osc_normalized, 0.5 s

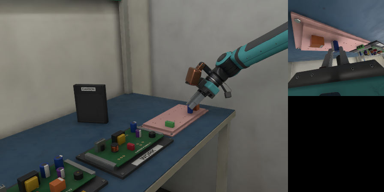R 619 -197 52, 62 35 -71, -49 87 0, 21. Camera 420 795 391, 36 -89 -28, -93 -37 -4

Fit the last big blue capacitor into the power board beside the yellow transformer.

[0.173, 0.334, 0.307, -0.008, -0.006, -0.439, 0.72]
